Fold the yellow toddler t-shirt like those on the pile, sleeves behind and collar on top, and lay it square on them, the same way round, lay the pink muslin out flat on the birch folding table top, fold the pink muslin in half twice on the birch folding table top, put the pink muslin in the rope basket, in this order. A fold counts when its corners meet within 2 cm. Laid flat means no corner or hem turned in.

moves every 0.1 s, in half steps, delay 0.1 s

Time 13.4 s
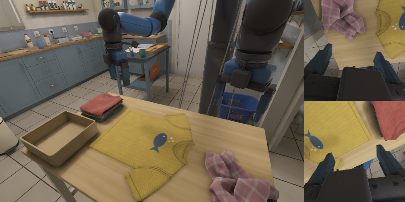C531 R460561397500600500434500575094e504510463 L552558332500600500434500575094e589525398

hold
B502497505
B507488517
B515477532
R494502501 B521467545
B526460555
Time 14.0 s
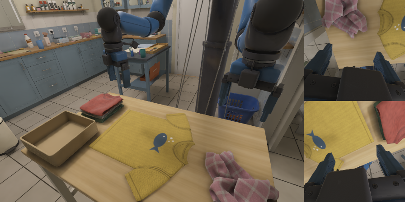C531 R461560390500600500429500571094e500510461 L556558332499600500429500571094e588525400

B529455562
B530455563
B529458560
B525464553
B519471542
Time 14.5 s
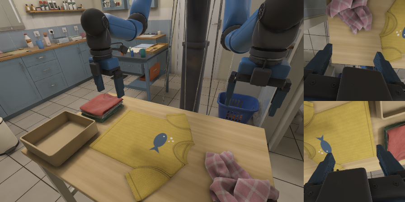C531 R456561370501600500415500553094e481510447 L562558334500600500415500553094e580525408

B511481527
B504492511
L505496505
hold
hold
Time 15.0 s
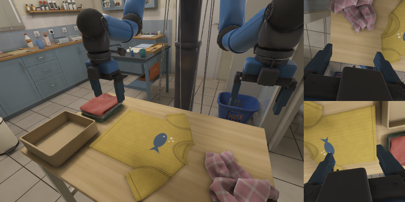C531 R457561363500600500412500547094e475510441 L566558335500600500412500547094e577525410

hold
hold
hold
hold
hold
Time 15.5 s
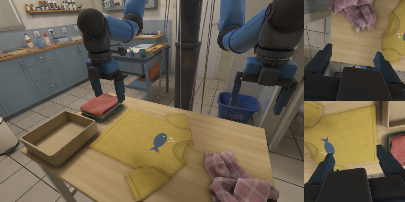C531 R457561363500600500412500547094e475510441 L566558335500600500412500547094e577525410

hold
R502500500 L502500500
R500508500e500508500 L500508500e500508500
R498524500e500524500 L498524500e500524500
R498538500e500538500 L498538500e500538500
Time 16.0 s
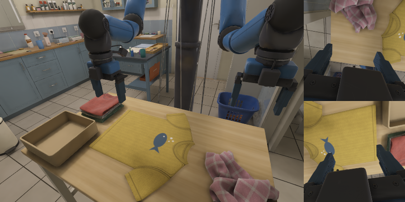C531 R458562363500600500412500547094e475511441 L566559335500600500412500547094e577525410

R500548500e500544500 L500548500e500544502
R500552500e500544500 L500552500e500544504
R502548500e500542500 L502548502e500542502
R500540502e500540500 L502540502e500540500
R500536502e500540500 L500536500e500538500
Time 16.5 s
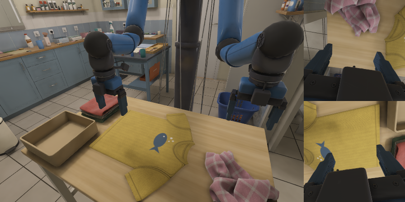C531 R457576363500600500412500547094e475522441 L566573335500600500412500547094e577537411

R500536500e500540500 L500536500e500538498
R500532500e500540498 L500532500e500540498
R500520500e500532498 L500520500e498532496
hold
hold
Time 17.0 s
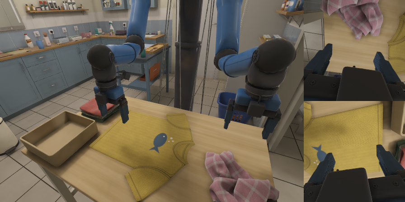C531 R457584363500600500412500547094e475532441 L566581335500600500412500547094e577547410

L500498502
hold
hold
R498502502500494500460 L492504499500506500460
R494504501500486500460 L482506498500514500460
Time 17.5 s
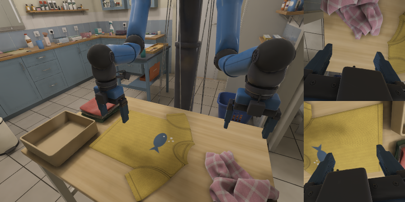C531 R457583363500600500411500547094e475532441 L566580335500600500412500547094e577547410

R490506503500478500460 L472508497500522500460
R485508504500470500460 L464510498500530500500
R485510506500468500473 L462512498500532500500
R485510504500468500500 L462512498500530500462
R487510505500468500500 L462512498500530500500
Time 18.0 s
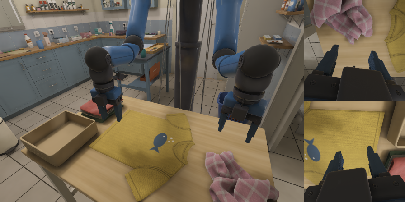C531 R454586364500600500403500523054e473533441 L557583334500600500426500568062e574546409

R487510505500470500500 L462510498500532500500
R485510504500470500500 L462510498500532502500
R485510504500468500500 L462512498500530502500
R485508504500468500500 L462512498500530500500
R487510505500470500500 L462510498500532500500
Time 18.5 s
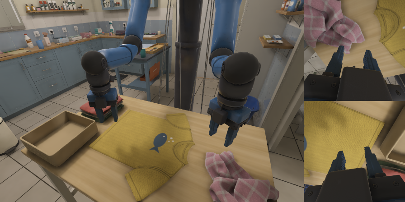C531 R450588365500600500400500493045e472533442 L546587333500600500449500586045e570545408

R487510505500470500500 L462510498500532500500
R485510504500468500500 L462512496498530500500
R485508504500468500500 L462512496498530500500
R485508504500470502500 L462512498500532502500
R485510504500470502500 L462510498500532502500
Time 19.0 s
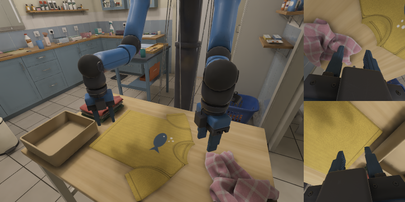C531 R446591366500600501407501464045e470533442 L536590332500600500478500597045e566543406

R487510505500468500500 L462510498500530500500
R487508505500468500500 L462512498500530500500
R485510504500470500500 L462512498500530500500
R485510504500470500500 L462510496500530500500
R485508504498468500500 L462510498500532500500
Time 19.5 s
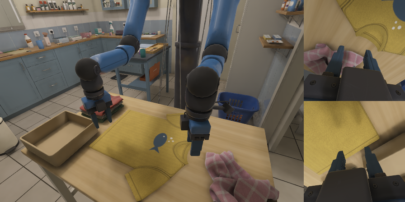C531 R442594368500600501422500438045e468533443 L525593331500600500507500600045e561540403

R487508505500468500500 L462510498500532502500
R487510505500470500500 L462512498500530502500
R486510502500470500500 L462510498500530500500
R485510504500470500500 L464510498500530500500
R489506505500476500500 L470508496498524500500
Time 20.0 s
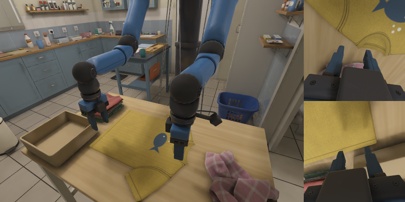C531 R438597368500600500444500417045e467532443 L515597331500600501536499593045e555536400

R494506503500482500500 L480506498498518500500
L490502499
hold
hold
hold
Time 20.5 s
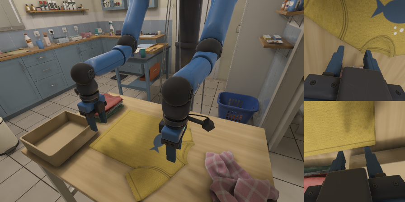C531 R437598369500600500453500412045e466532443 L511598330500600500546500589045e552534399

R500508502 L502508502
R500518502 L502518502
R500530504 L502530500
R502536502 L504536500
R502540502 L504540500
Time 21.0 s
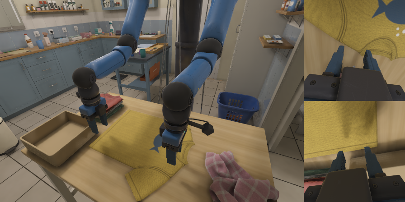C531 R437603369500600500453500412045e466532443 L511603330500600500546500589045e552533398

R502540502 L504540500
R502540502 L502540500
R500538500 L500538502
R500530500 L500530502
R500522500 L500522500
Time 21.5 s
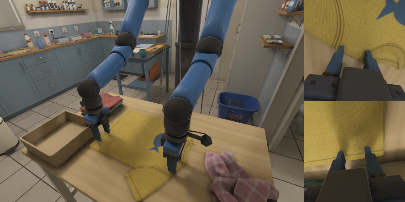C531 R437614370500600501453501412045e465529440 L512614331500600500546500589045e551531396

L500510500
R500502500
hold
hold
R500504500 L500504500
L500506500
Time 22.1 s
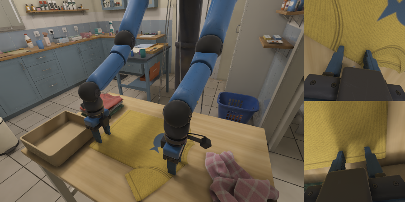C531 R437616370500600500453500412045e464527438 L512616330500600499546500589045e550530395

R500504500
hold
hold
R500504500500498500497 L502506500500502500497
hold
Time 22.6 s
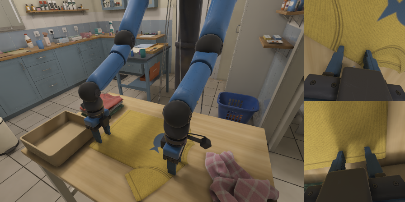C531 R437616370500600500453500412045e464526438 L512616330500600500546500589045e550529395

R500504500500500500500
hold
R500504500500500500497 L500506500500500500497
hold
R500504500500500500497 L500506500500500500497
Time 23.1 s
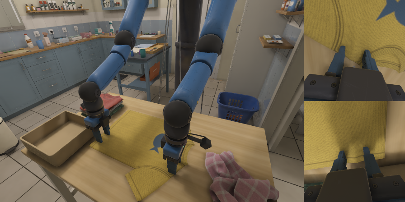C531 R437616370500600500453500411040e464527438 L512616330500600500547500588040e550529395

hold
R500504500500500500497 L500506500500500500497
hold
R500504500500500500497 L500506500500500500497
hold
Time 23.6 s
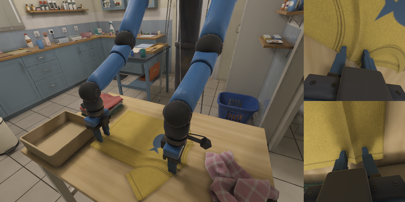C531 R437616370500600500453500411031e464527439 L512616330500600500547500588032e550529395

R500504500502500500497 L502506500500500500497
hold
R500504500500500500497 L500506500500500500497
hold
R500504500500500500497 L500506500500500500497
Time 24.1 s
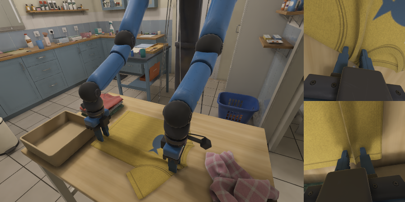C531 R437616370500600500453500411026e464527438 L512616330500600500547500588027e550529395

hold
R500504500500500500497 L502506500500500500497
hold
R500504500500500498497 L500506500500500500497
hold
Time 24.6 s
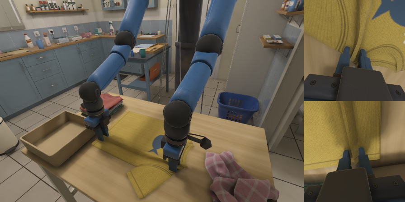C531 R437616370500600500454500411018e464527439 L512616330500600500547500588020e550529395

R500504500500500500497 L500506500500500500497
hold
R500504500502500500497 L502506500500500500497
hold
R500504500500500500497 L502506500500500500497
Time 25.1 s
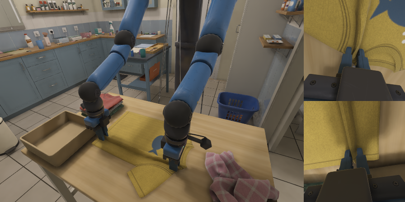C531 R437616370500600500454500411013e464527438 L512616330500600500547500588015e550529395

hold
R500504502500500500497 L500506502500500500497
hold
R500504500500500500497 L502506500500500500497
hold
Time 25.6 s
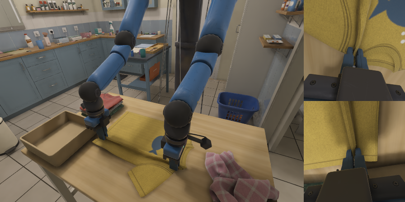C531 R437616370500600500454500411004e464527439 L512616330500600500547501588005e550530395

hold
hold
L500506500500500498497
R500504500500500500507
hold
hold
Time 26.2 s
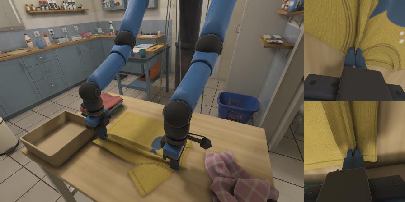C531 R437616370500600500454500411004e464527439 L512616330500600500547500588004e550529395

hold
L502506502502500500507
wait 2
R500492500500500500490 L502492500498500500490
R498476500498500502500 L502476500496500502500
R498456502494500503500 L500458500494500503500
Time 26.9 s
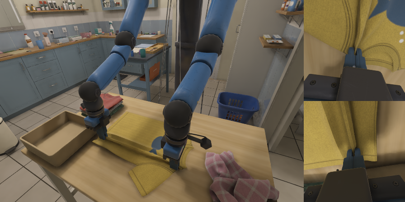C531 R437615369500600500454500411005e464528439 L512615330500600500547500588004e551531396

R500442504491500505500 L502442500491500505500
R502436504489500507500 L502436502489500507500
R502434502487500507500 L502436502487500507500
R500436500487500507500 L500436500487500507500
R498438498487500507500 L500436498487500507500
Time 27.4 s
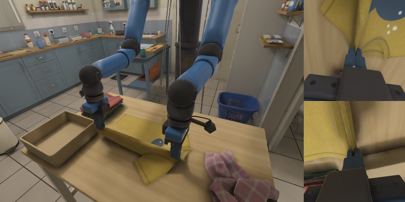C531 R437600370495599490454489412004e469538450 L512600331495599490547511588004e556540405

R498438498487500507500 L500438498487500507500
R498436500487500509500 L498438498487500507500
R498436498487500509500 L498438498487500507500
R498436496485500506500 L498436496485500508500
R497436494485502506500 L497436494485500508500
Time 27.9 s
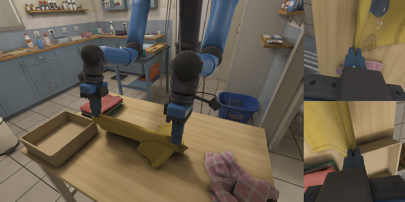C531 R437583369488597478455475414004e471543456 L512583330488597478545525586004e559543410

R495438493487502509500 L495436491485500508500
R495438491487500509500 L495436491485500506500
R493436489485500508500 L495436489487500507500
R493434489485500508500 L493436487487500509500
R493436487485500508500 L493436487485500508500
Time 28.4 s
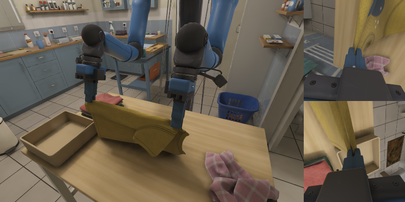C531 R436565367481592465457460419004e472543457 L511565328482592465543540581004e559544411

R493436487485500506500 L493436489485500508500
R494436485487500507500 L493438487485500506500
R490438483487500509500 L492438483485500506500
R488440480485500508500 L488438479487500509500
R488438479485500508500 L487438476487500509500
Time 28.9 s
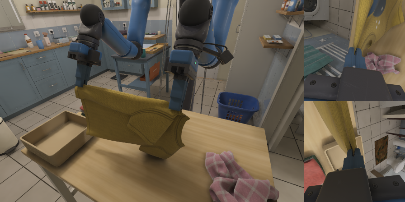C531 R434547363475585453460447425004e471541454 L509547324475584453540554574004e558542409

R487440476485500508500 L487442476485500508500
R488452479489500507500 L490452481487500507500
R492466485491500505500 L494466485491500505500
R497482494 L497480492
hold
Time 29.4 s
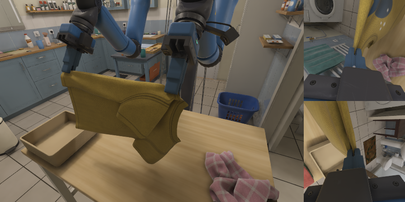C531 R431534357470577444464436432004e470538449 L506534318470577444536564568004e555539404

hold
hold
hold
hold
hold
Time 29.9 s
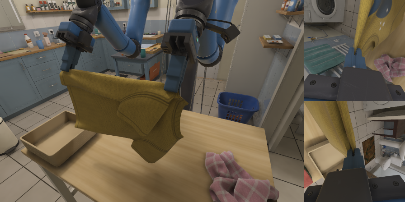C531 R431533357470576443464436432004e469538449 L505533318470577443536564568004e555539404

hold
hold
hold
hold
hold
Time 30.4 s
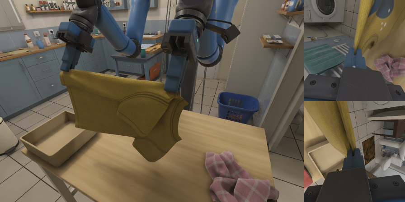C531 R431533357470577443464436432004e469538449 L506533318470577443536564568004e555539404

hold
hold
hold
R505506509 L505506511
R510514519 L510514521
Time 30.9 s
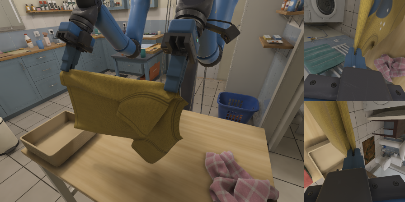C531 R431533357470577443464436432004e469538449 L506533318470577443536564568004e555539404

R516520532 L517520530
R521526541 L522524539
R523530543 L523530543
R521532541 L521532541
R520534539 L520534537
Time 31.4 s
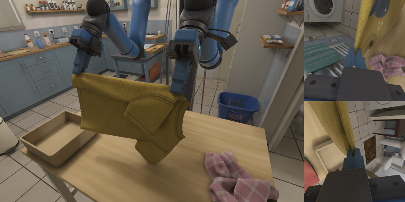C531 R435539366470576443464435432004e473544458 L510539327470577443536564568004e560545413

R520536537 L520534537
R520538537 L520536537
R518538536 L520538537
R518538536 L520538535
R518538534 L518540534
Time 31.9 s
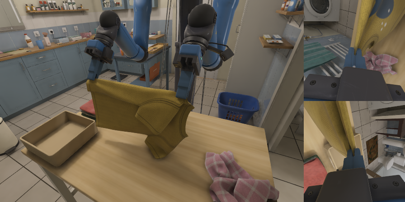C531 R441549376470576443464436432004e478551471 L515549337470577443536564568004e567552425

R518540534 L518540534
R518540534 L518540534
R518540534 L518540532
R518540532 L518540532
R518542534 L518540534
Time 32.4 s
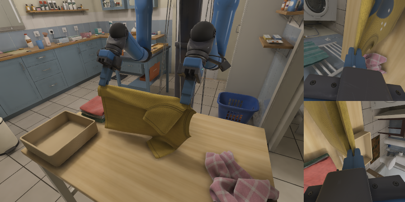C531 R446560386470576443464436432004e483555485 L520561346470577443536564568004e575556438

R518542534 L518540534
R518540534 L518540534
R518538534 L518540534
R518540534 L518540534
R516540534 L518540534
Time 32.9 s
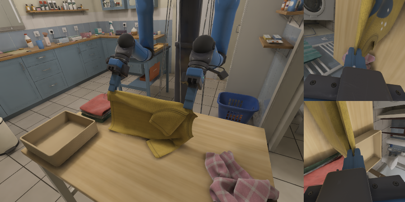C531 R451572395470577443464436432004e488557500 L525572355470577443536564568004e584557451

R516540534 L518540534
R518540534 L518540534
R518540534 L518540534
R518540534 L518540534
R518540534 L518540534
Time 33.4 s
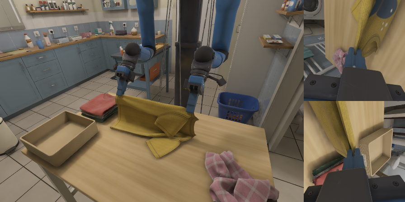C531 R455583404470576443464436432004e491556514 L530583365470577443536564568004e592556463

R518540534 L518540534
R518540534 L518540534
R518540534 L518540534
R518540534 L518540534
R518540534 L520540535
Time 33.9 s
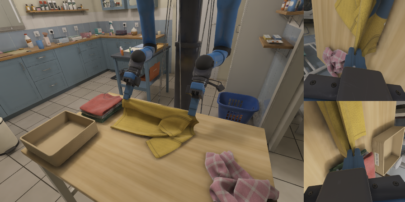C531 R460594414470576443464436432004e493553526 L535594374470577443536564568004e599553473

R518540534 L520540535
R518540534 L518540534
R518538534 L518538536
R520536537 L520534537
R522530539 L522530539
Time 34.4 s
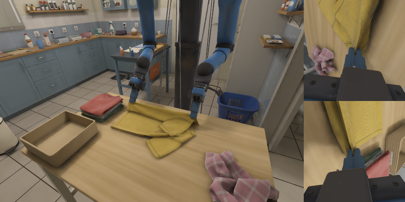C531 R465606424470577443464436432004e492550536 L540605384470577443536564568004e606549480

R521524543 L521526541
R518518536 L518518536
R513512526 L515512526
R507506513 L509506513
R502500502
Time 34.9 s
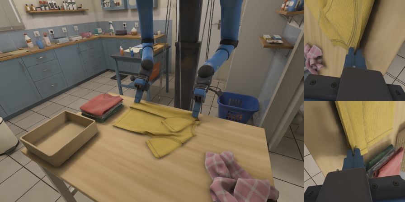C531 R471612433470576443464435432004e488546544 L545612394470577443536564568004e613544485

hold
hold
hold
hold
R500500500500500500516 L500498500500500500516
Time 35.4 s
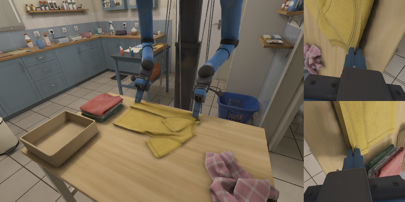C531 R471612434470577443464436432004e488546544 L546612394470577443536564568004e614544486

R500500500
hold
hold
L500500500
hold
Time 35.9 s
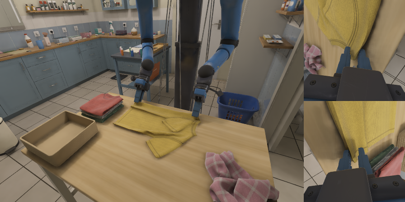C531 R471612434470577443464436432020e488546544 L546612394470577443536564568020e614544486

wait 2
R510494517502500498500 L510496517502500498500
R518486532506500497500 L518486532504500496500
R515468530511500495500 L515466530509500495500
R508448515513500491500 L508448517513500491500
R502438502515500492500 L502438502517500492500
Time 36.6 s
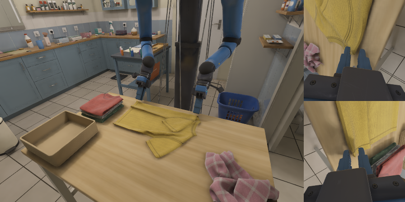C531 R473608439472580447463440430020e485544548 L548608399471579446537561570020e618542487

R497436490517500492500 L495434489517500492500
R491440475517500492500 L487440476515500492500
R487446458515500492500 L480448461515500492500
R483454442513500493500 L474454449515500492500
R480458431513500493500 L467456438513500493500
